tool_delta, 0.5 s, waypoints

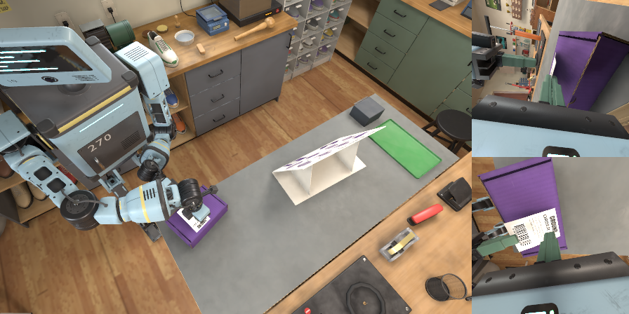R -141 981 352, 0 100 -2, 76 -2 -65, 0. L -205 1012 410, 73 25 -63, -19 97 17, 0. Base. Camera 1114, 0 84 54, 100 -1 0

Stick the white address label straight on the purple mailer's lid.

R501503555500500500501 L500520499500500500500 B500500500
